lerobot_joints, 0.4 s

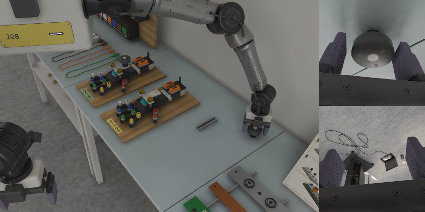R joints 69 13 -76 89 69 -98 72, 518 13 336, 0 0 -100, 0 100 0, 94. L joints -31 73 -28 58 -63 32 111, 104 744 38, 0 0 -100, 36 93 0, 71. Torso joints 542. Base. Camera 936 260 958, -74 8 -67, 12 99 -1
{"right_j1.pos": 68.9, "right_j2.pos": 12.5, "right_j3.pos": -75.8, "right_j4.pos": 88.7, "right_j5.pos": 68.9, "right_j6.pos": -98.3, "right_j7.pos": 72.0, "right_grip.pos": 100, "left_j1.pos": -31.3, "left_j2.pos": 72.8, "left_j3.pos": -27.9, "left_j4.pos": 57.6, "left_j5.pos": -63.1, "left_j6.pos": 32.1, "left_j7.pos": 110.6, "left_grip.pos": 75, "t1.pos": 541.7, "forward.pos": 0.0, "left.pos": 0.0, "turn_left.pos": 0.0}

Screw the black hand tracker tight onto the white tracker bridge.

{"right_j1.pos": 68.9, "right_j2.pos": 12.5, "right_j3.pos": -75.8, "right_j4.pos": 88.7, "right_j5.pos": 68.9, "right_j6.pos": -98.3, "right_j7.pos": 72.0, "right_grip.pos": 100, "left_j1.pos": -31.3, "left_j2.pos": 73.0, "left_j3.pos": -28.0, "left_j4.pos": 57.8, "left_j5.pos": -63.2, "left_j6.pos": 32.0, "left_j7.pos": 110.9, "left_grip.pos": 33, "t1.pos": 541.7, "forward.pos": 0.1, "left.pos": 0.0, "turn_left.pos": 0.0}
